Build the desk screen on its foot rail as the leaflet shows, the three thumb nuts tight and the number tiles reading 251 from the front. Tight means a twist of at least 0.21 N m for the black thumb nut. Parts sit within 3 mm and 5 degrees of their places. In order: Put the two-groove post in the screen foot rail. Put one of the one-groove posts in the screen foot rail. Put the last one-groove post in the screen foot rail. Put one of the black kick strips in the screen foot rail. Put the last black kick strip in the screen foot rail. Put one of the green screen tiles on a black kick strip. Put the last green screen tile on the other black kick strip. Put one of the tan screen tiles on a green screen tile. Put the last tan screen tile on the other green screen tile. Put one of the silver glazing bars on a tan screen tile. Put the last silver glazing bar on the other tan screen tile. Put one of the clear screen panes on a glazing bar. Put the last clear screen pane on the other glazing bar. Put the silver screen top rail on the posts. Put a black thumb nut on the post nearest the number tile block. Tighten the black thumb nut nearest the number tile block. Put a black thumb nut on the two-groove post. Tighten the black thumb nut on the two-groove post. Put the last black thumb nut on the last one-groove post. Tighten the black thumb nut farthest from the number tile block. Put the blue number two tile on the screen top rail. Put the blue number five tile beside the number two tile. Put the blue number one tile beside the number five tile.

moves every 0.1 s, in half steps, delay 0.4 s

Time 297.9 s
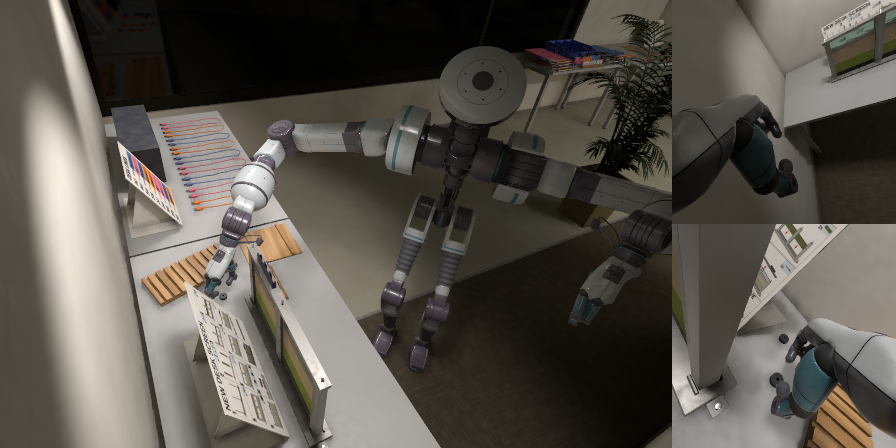C539 R421772490499600498447498415023t524528633i525588636m508554593e463692621 L670688411498600499567502574027t524475633i525410635m509446593e780664494

hold
L503500501
hold
R500500500
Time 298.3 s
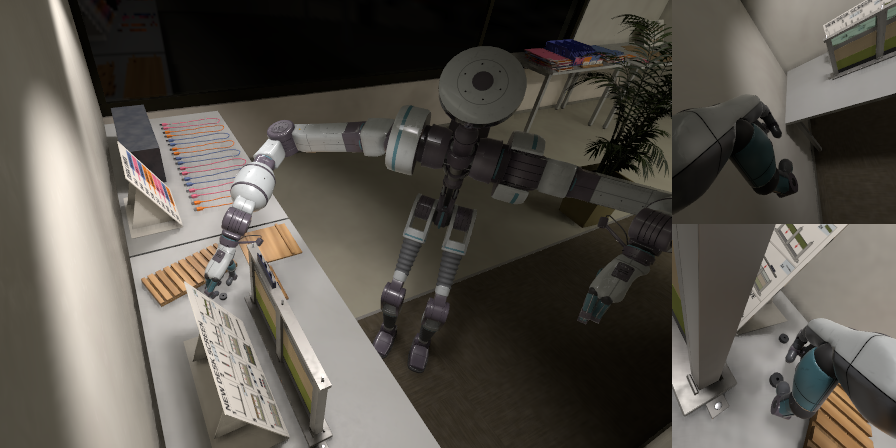C539 R420772490499600499447499415023t524528633i525588636m508554593e463692621 L671688411499600500567501574027t524475633i525410635m509446593e780663494

hold
L502500499
hold
hold
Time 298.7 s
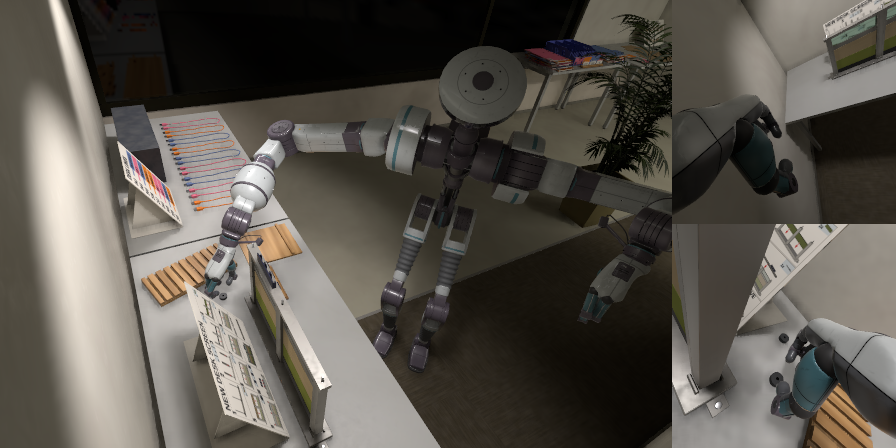C539 R420772490499600499447499415023t524528633i525588636m508554593e463692621 L672688411499600500567501574027t524475633i525410635m509446593e780663494

hold
R498522501
R498542501
R498552501
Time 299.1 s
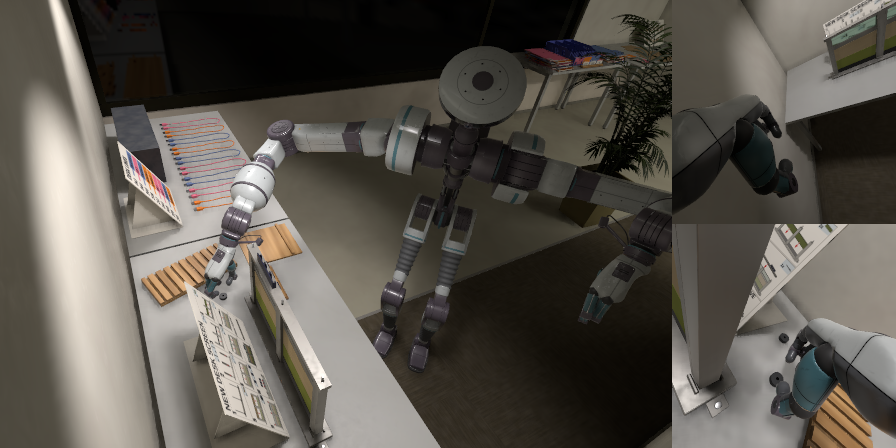C539 R421772490499600499447499415023t524528633i525588636m508554593e463692621 L672688411499600500567501574027t524475633i525410635m509446593e780664494

R497544499
R500532500
R503524501
R500510500
